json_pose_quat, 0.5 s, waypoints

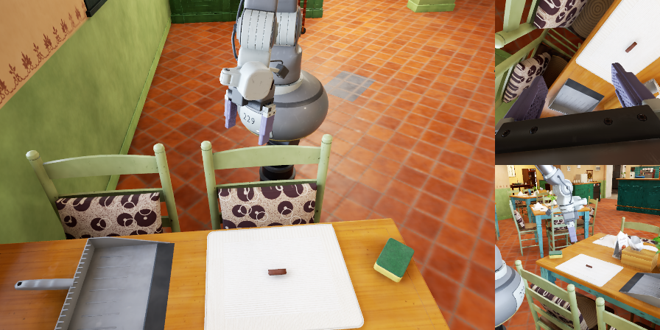R 396 174 290, 17 0 -99, -1 100 -1, 94. Camera 844 577 726, -55 -49 -67, -66 75 -2
{"arm": {"position": [0.396, 0.174, 0.290], "rotation": [0.085, -0.006, 0.996, -0.002], "gripper": 0.094}}

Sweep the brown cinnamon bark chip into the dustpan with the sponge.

{"arm": {"position": [0.333, 0.372, 0.207], "rotation": [0.193, -0.013, 0.981, 0.001]}}
